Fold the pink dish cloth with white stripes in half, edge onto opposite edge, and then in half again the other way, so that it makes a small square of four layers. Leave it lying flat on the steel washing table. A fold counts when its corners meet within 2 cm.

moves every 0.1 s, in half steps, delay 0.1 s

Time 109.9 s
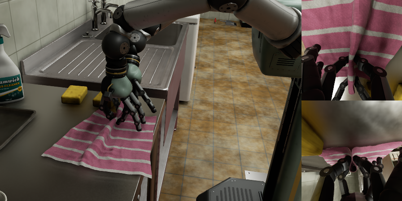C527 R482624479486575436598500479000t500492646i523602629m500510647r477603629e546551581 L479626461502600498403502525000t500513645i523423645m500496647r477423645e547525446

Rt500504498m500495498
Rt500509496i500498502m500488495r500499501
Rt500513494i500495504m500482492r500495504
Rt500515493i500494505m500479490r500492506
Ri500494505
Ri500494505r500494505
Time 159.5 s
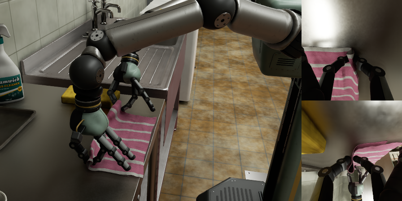C527 R481623479486576436598500479002t500490645i523602629m500510646r477603629e546552581 L467627413500600498402500521000t500511646i523397629m500493648r477399630e540536447

Rt500506500 L503498503t500493497i500501501m500510495r500499499
Rt500506499m500493499 Lt500488495i500504503m500517492r500502502
Rt500505498m500494498 Lt500485493i500506505m500523488r500506505
Rt500509495i500497503m500486494r500496503 Lt500485493m500501499r500507505
Rt500513493i500494505m500480490r500494505 Lm500502499
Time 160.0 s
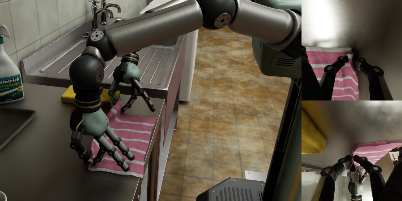C527 R481623479486576436598500479001t500492647i523602629m500510648r477603629e546552581 L467627414500600498402500521000t500510646i523401632m500493649r477401632e540536447

Rt500514493i500494505m500479490r500494505
Ri500494505r500494505 Li500501501
Ri500494505r500494505
Ri500493505r500493505 Lm500507498
Ri500493505r500493504
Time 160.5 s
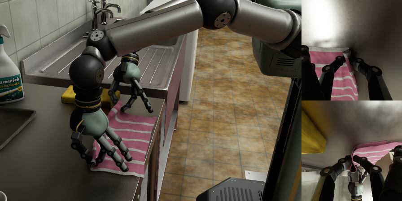C527 R481623479486576436598500479000t500492646i523594636m500509648r477594636e546552581 L467627414500600498402500521000t500503644i523404634m500487650r477406636e540536447

Ri500493504r500493504
Ri500494504r500493504
Ri500495503r500493504
Ri500495502r500493504
Ri500498501r500494503
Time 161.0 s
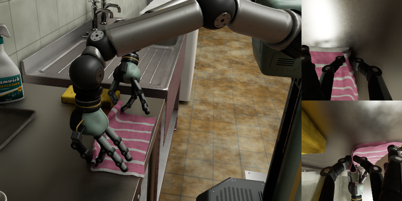C527 R481623479486576436598500479000t500492646i523585642m500509648r477584642e545552581 L467627414500600498402500521000t500503644i523404635m500487650r477406636e540536447

Ri500498501
Ri500496502 Lt500504499
Ri500497501
Rr500499500
Ri500498501 Lt500504500m500506498
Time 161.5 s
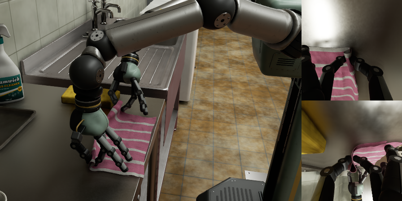C527 R481623479486576436598500479000t500492646i523580644m500509648r477578645e545552581 L467627414500600498402501521000t500506643i523404635m500490650r477406636e540536447

R503496503 Lt500505500
Lt500506500
Lt500506500
Lt500507501m500503498
Lt500508501
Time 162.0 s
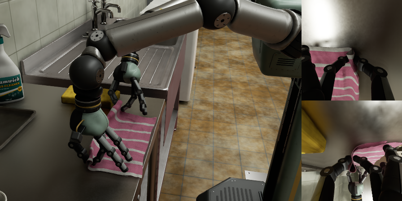C527 R481622480486576436598500479000t500492646i523578645m500509648r477578645e545552581 L467627414500600498402501521001t500513643i523404635m500494648r477406636e540536447

Lt500508501
Lt500508501m500502499
Lt500507501m500502499
Lm500502498
hold
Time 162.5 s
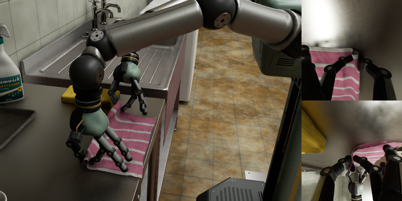C527 R481622480486576436598500479000t500492646i523578645m500509648r477578645e545552581 L467627414500600498402500521008t500523645i523404635m500497646r477406636e540536447

Lt500502500m500501499
Lt500499500m500498500
Lt500496501
hold
Lt500495501m500499499
Lt500494500m500500499
Lt500493500
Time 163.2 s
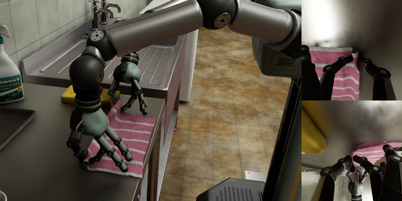C527 R481622480486576436598500479000t500492646i523578645m500509648r477578645e545552581 L467627414500600498402500521008t500522646i523404635m500497645r477406636e540536447

Lt500493499m500501499
Lt500493499
Lt500492498
hold
hold
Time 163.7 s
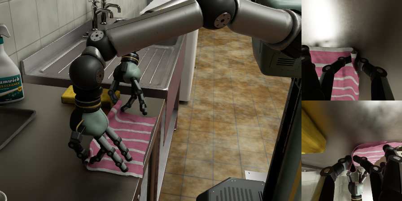C527 R481622480486576436598500479000t500492646i523578645m500509648r477578645e545552581 L467627414500600498402500521000t500514645i523404635m500496644r477406636e540536447

Lt500495499
R510498500 L508496502
R523498497 L517498498
R534498495 L526498496
R540498495 L531498497
R538498496 L529496498
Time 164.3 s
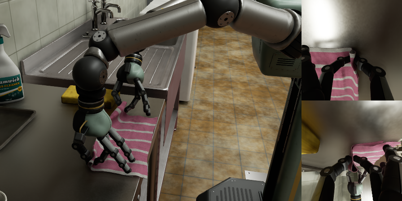C527 R485623478486576436598500479000t500492646i523578645m500509648r477578645e545551583 L470628413500600498402501521000t500512646i523404635m500494644r477406636e543534445

R534498495 L525498497
R525498497 L519498496
hold
R506498501
hold
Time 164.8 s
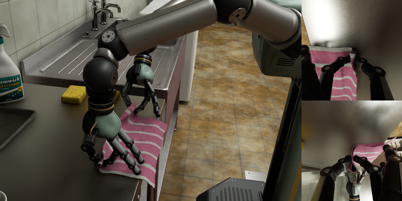C527 R492623477486576436598500479000t500492646i523578645m500509648r477578645e544550587 L475628412500600498402500521000t500512646i523404635m500494644r477406636e547531441

L503498503
hold
L502496502
R500498502 L497496503
L495498505
L495498505
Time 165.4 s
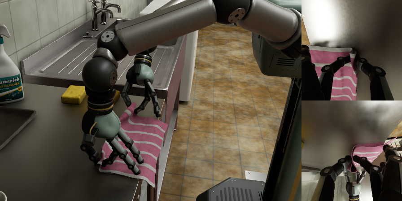C527 R491623477486576436598500479000t500492646i523578645m500509648r477578645e544550586 L474628412500600498402501521000t500512646i523404635m500494644r477406636e546531442

R502498502
hold
hold
hold
hold
Re496530499
